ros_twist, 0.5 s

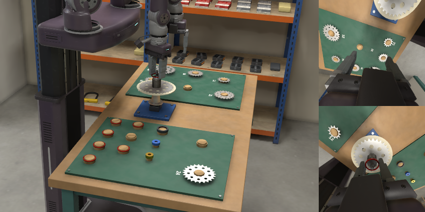R 260 21 155, 1 0 -100, 90 -43 1, 41. L 264 212 197, 1 0 -100, -98 -20 -1, 88. Base. Camera 774 -1560 793, -27 86 -42, 95 32 4

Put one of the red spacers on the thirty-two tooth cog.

right_twist: {linear: {x: 0.000, y: 0.000, z: -0.021}, angular: {x: 0.00, y: 0.00, z: 0.00}}
right_gripper: {position: 0.030}
left_twist: {linear: {x: 0.000, y: 0.000, z: 0.000}, angular: {x: 0.00, y: 0.00, z: 0.00}}
left_gripper: {position: 0.088}
cmd_vel: {linear: {x: 0.000, y: 0.000}, angular: {z: 0.000}}
